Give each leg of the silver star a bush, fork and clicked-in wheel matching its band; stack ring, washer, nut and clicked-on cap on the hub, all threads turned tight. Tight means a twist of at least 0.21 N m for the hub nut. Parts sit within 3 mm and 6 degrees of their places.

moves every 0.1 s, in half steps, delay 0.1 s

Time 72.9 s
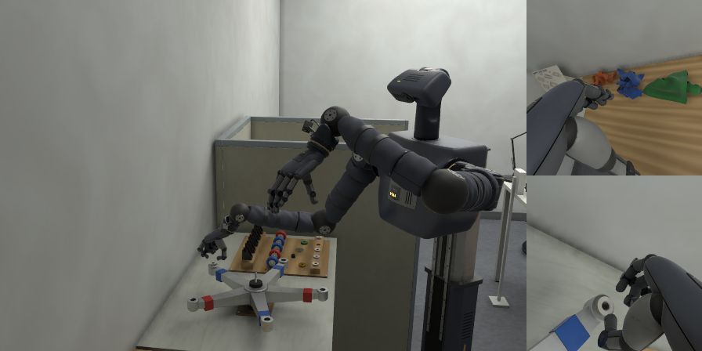C515 R453705702500600500406500534019t517523607i517571608m506543574r490540566l479539560e555667701 L518600551500600500590500544096t515512623i521394624m504394625r487393622l472396602e593579507

R530458546500502500500
R546462573
R561474595501504498500
R570486608501504498500
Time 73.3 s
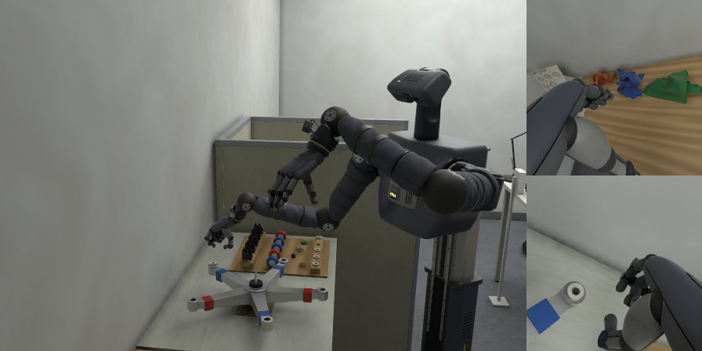C515 R460697714500600500406500535019t517523607i517571608m506543574r490540566l479539560e560666708 L518600551500600500590500544096t515512623i521394624m504394625r487393622l472396602e593579507

R574496610500506500500
R576500609500506500500
R580506606500506500500
R583510603500506500500
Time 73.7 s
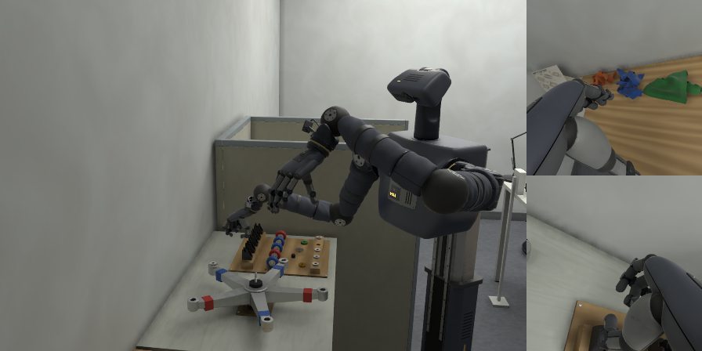C515 R475696737500600500408500539019t517523607i517571608m506543574r490540566l479539560e574665719 L518600551500600500590500544096t515512623i521394624m504394625r487393622l472396602e593579507

R587514600500506500500
R588516596501506498500
R593518592501506498500
R596518589500506500500
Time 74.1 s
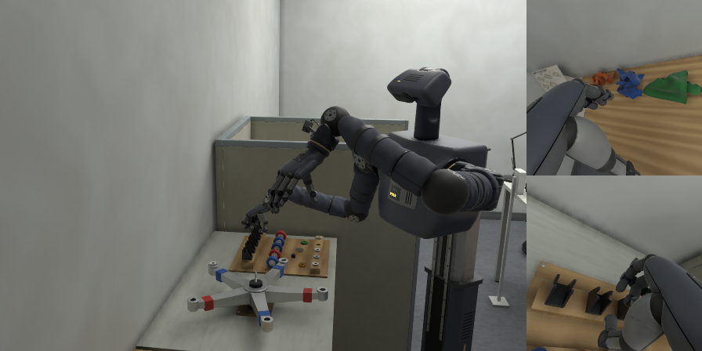C515 R494699758500600499410500543019t517523607i517571608m506543574r490540566l479539560e589663725 L518600551500600500590500544096t515512623i521394624m504394625r487393622l472396602e593579507

R600520584500506500500
R605522580501506498500
R606524576501506498500
R610526573500506500500
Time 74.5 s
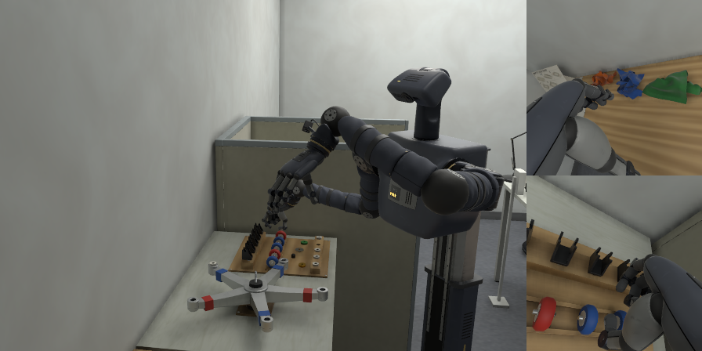C515 R518704778500600499412501547019t517523607i517571608m506543574r490540566l479539560e607659727 L518600551500600500590500544096t515512623i521394624m504394625r487393622l472396602e593579507

R611526569502506501500
R611526565502506501500
R613528561
R612530559500504500500
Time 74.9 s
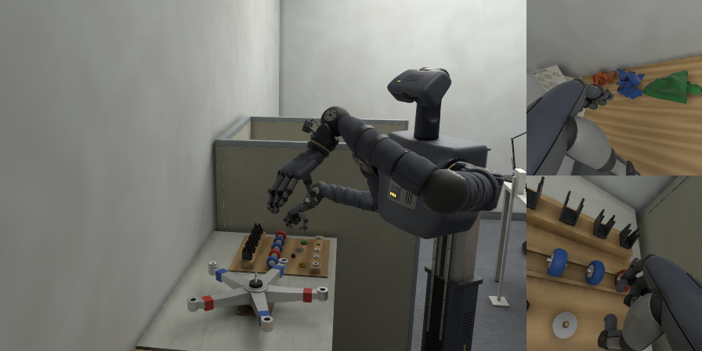C515 R542710792500600500413500550019t517523607i517571608m506543574r490540566l479539560e619655726 L518600551500600500590500544096t515512623i521394624m504394625r487393622l472396602e593579507

R602528552
R588528544501504498500
R565524531
R544520520
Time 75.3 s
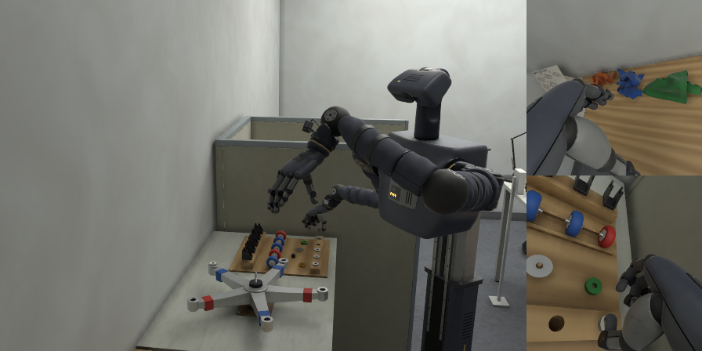C515 R561716802500600500415500552019t517523607i517571608m506543574r490540566l479539560e624653726 L518600551500600500590500544096t515512623i521394624m504394625r487393622l472396602e593579507

R522512510
hold
hold
hold
hold
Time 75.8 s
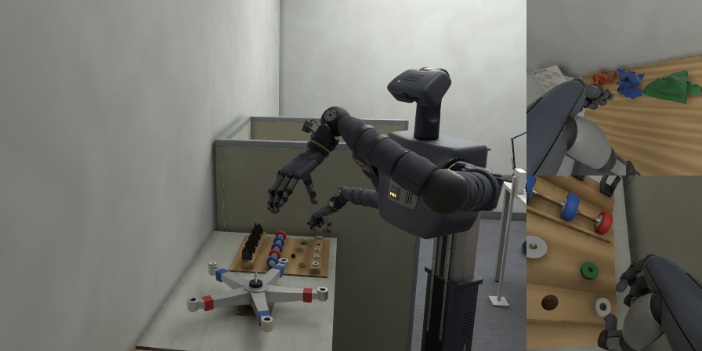C515 R563717803500600500415500552019t517523607i517571608m506543574r490540566l479539560e624653726 L518600551500600500590500544096t515512623i521394624m504394625r487393622l472396602e593579507

R497512501
R497524503
R497530501
R500528500
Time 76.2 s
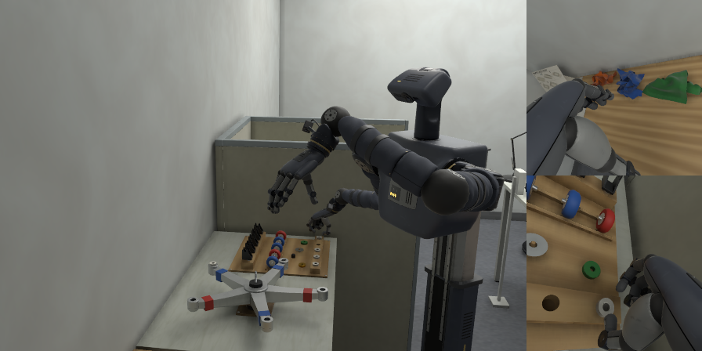C515 R563720804500600500415500552019t517523607i517571608m506543574r490540566l479539560e623653726 L518600551500600500590500544096t515512623i521394624m504394625r487393622l472396602e593579507

R500524500
R500518500
R500510500
R500506500
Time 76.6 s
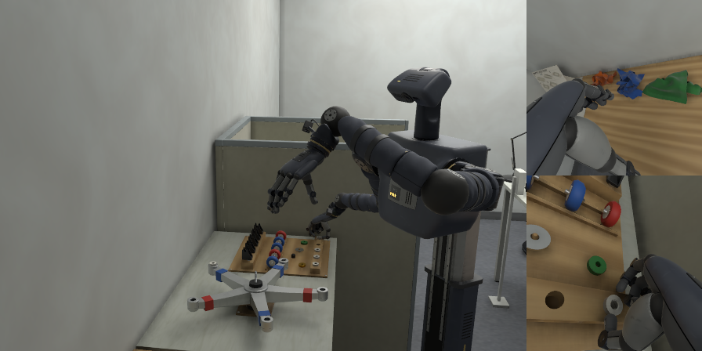C515 R563725803500600500415500552019t517523607i517571608m506543574r490540566l479539560e620655726 L518600551500600500590500544096t515512623i521394624m504394625r487393622l472396602e593579507

hold
hold
Rt501504500i501496500
Rt501505500i501495500
Ri500499500
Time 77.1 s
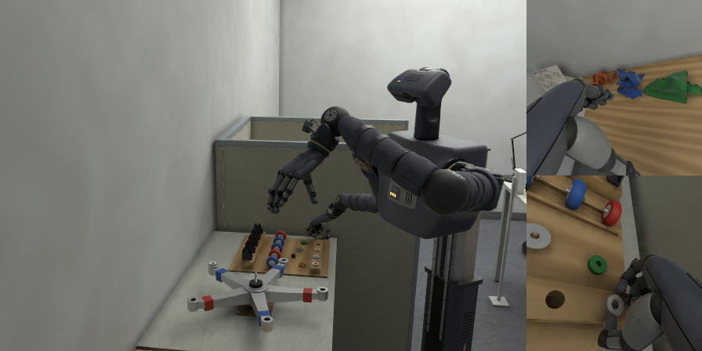C515 R563725804500600500415500552017t517525607i517570608m506543574r490540566l479539560e620655726 L518600551500600500590500544096t515512623i521394624m504394625r487393622l472396602e593579507

Rt500498500i500499500
Rt500508497i501491496m500500498r500500499l500500499
Rt502518491i504481490m500500497r500500497l500500497
Rt503525487i505477486m500500497l501500497
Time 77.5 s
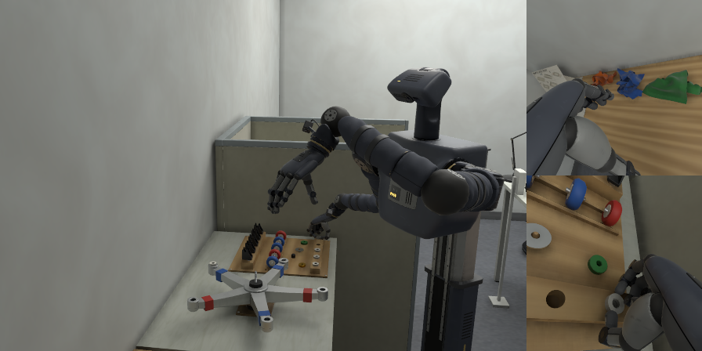C515 R563726803500600500415500552010t517528606i519564606m506543573r490540565l478539558e620655726 L518600551500600500590500544096t515512623i521394624m504394625r487393622l472396602e593579507

Ri504480488m500500497r500500497
Rt503525486i503478487m500500497r500500497l501501498
Rm500500497l501500498
Rt502524486i505477486m500500497r500500497l500500498
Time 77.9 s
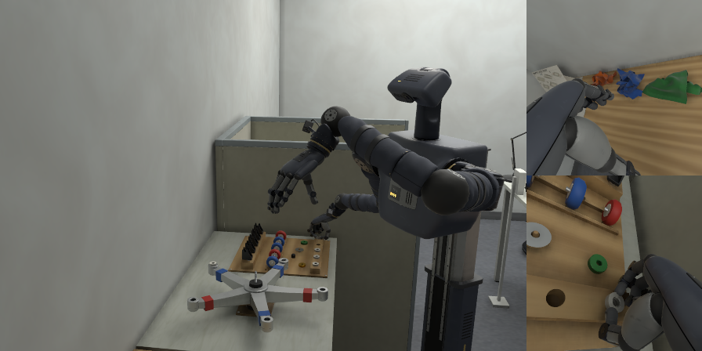C515 R563725803500600500415500552008t519531606i518564606m506543569r490540562l479540556e620655726 L518600551500600500590500544096t515512623i521394624m504394625r487393622l472396602e593579507

Rm500500497l500500498
Rm500500497r500501497l500500498
hold
R498494499m500501497r500501498l500501498
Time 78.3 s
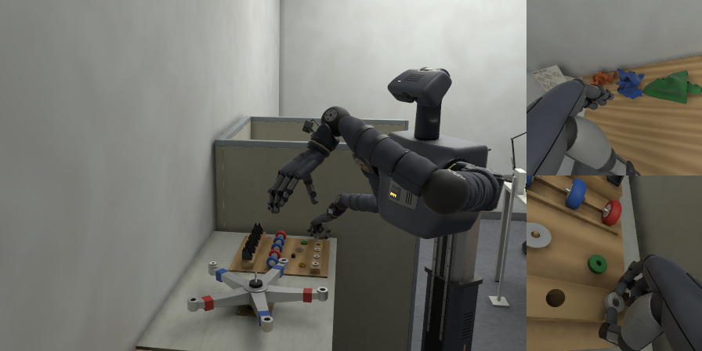C515 R563725803500600500415500552008t519531606i518564607m506543566r490540558l479540553e620655726 L518600551500600500590500544096t515512623i521394624m504394625r487393622l472396602e593579507

R498486499
R497478501
R498470499t501523486i505476484m500501499r499501499l500501499
R499464497
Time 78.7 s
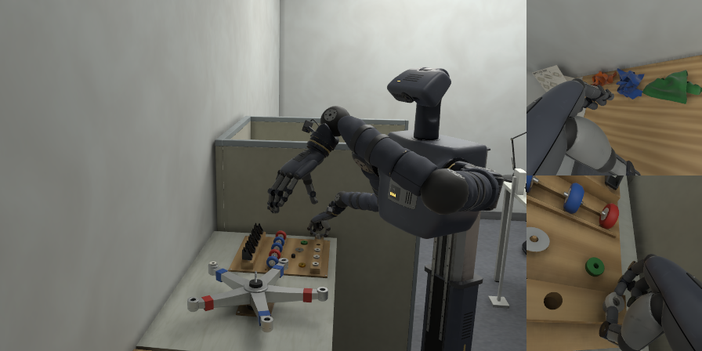C515 R563722804500600500415500552007t519532605i518564608m506544563r490541557l479541551e621654726 L518600551500600500590500544096t515512623i521394624m504394625r487393622l472396602e593579507

R496464494
R480462480500498500500t501519490i505475480r500502499
R458464462499496502500t501516494i506473478
R436464443499492502500
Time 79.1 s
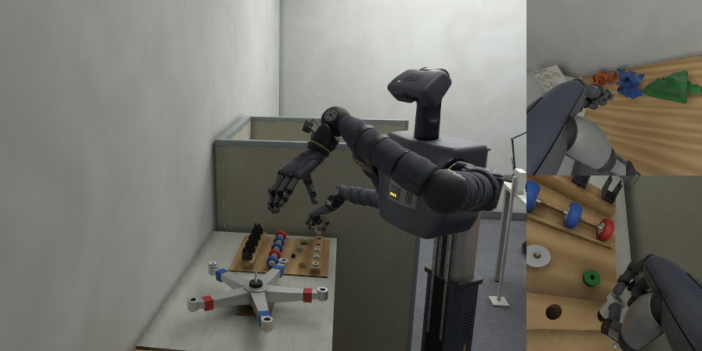C515 R560714801500600500414500551005t518536602i518566610m506545563r490543556l478542551e624653726 L518600551500600500590500544096t515512623i521394624m504394625r487393622l472396602e593579507

R421466427498488499500
R411468419498486499500e489516491
R409470415500484500500
R408472413500482500500
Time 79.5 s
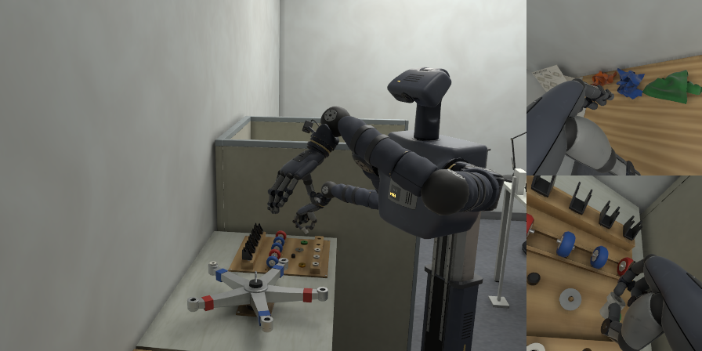C515 R540707783500600500410500543005t518536602i517566610m506545563r490543556l478542551e624655723 L518600551500600500590500544096t515512623i521394624m504394625r487393622l472396602e593580507

R408474411500480500500t501516495i507473477
R408476411499480502500
R411478410497480501500
R412478408498480499500
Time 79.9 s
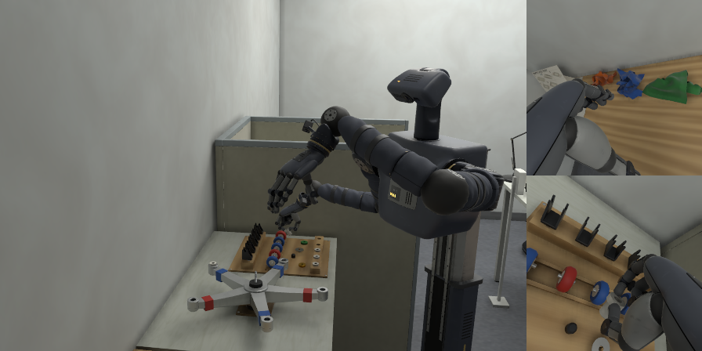C515 R521701763500600500404500529005t519535603i517565610m506545563r490543556l478542551e616658724 L518600551500600500590500544096t515512623i521394624m504394625r487393622l472396602e593579507

R413480406500480500500i507473476
R414480403500480500500
R417480402500480500500
R420482401499480502500
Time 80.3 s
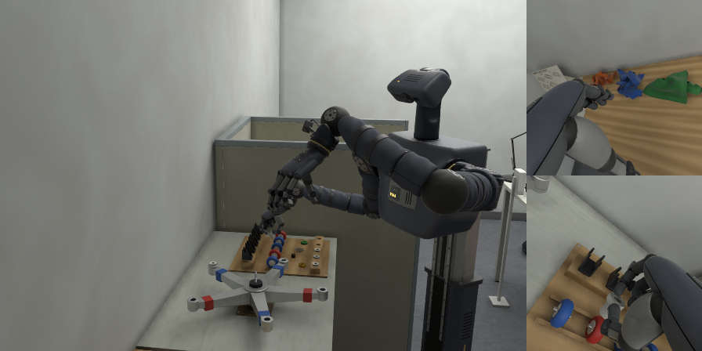C515 R503697743501600500401501515005t519535603i517565610m506545563r490543556l478542551e604661726 L518600551500600500590500544096t515512623i521394624m504394625r487393622l472396602e593580507

R420484399499482502500t500516495i507474475e429516492
R423484398498482499500e423514490
R424484396500482500500
R427486393499484502500
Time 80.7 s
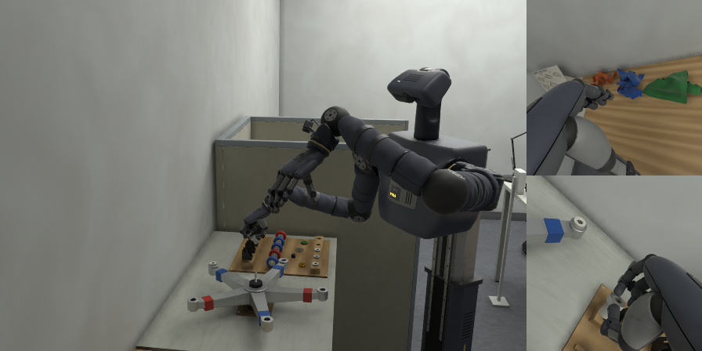C515 R487694721501600500400501501006t518535604i517565610m506545563r490543556l478542551e588663724 L518600551500600500590500544096t515512623i521394624m504394625r487393622l472396602e593579507

R430488392497486501500
R433488391498488499500
R435490390500492500500
R436490388
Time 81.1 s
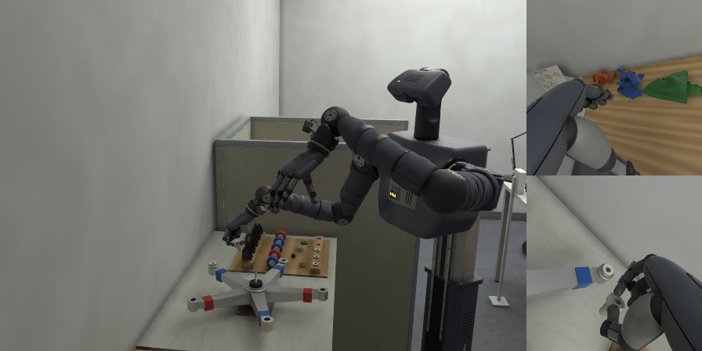C515 R472692698501600500400501493006t518534604i517565609m506545563r490543556l478542551e571665718 L518600551500600500590500544096t515512623i521394624m504394625r487393622l472396602e593579507

R437492386499498502500
R439494385
R442498384
R443500383t500520491
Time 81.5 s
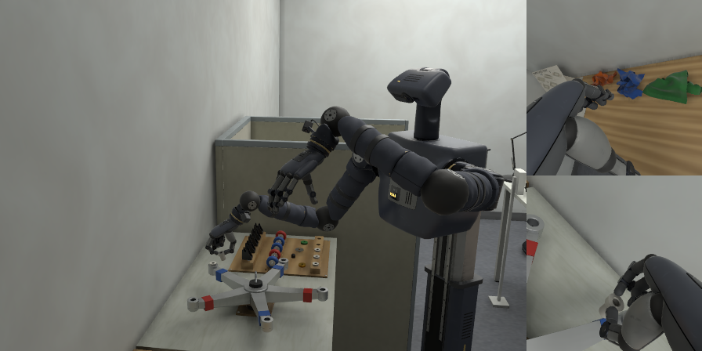C515 R461691677500600500400500492008t518531607i518564607m506545563r490543556l478542551e558666707 L518600551500600500590500544096t515512623i521394624m504394625r487393622l472396602e593579507

R443502383t500522489i506476479
R445508383
R448514385t500525487i505477482
R455522399
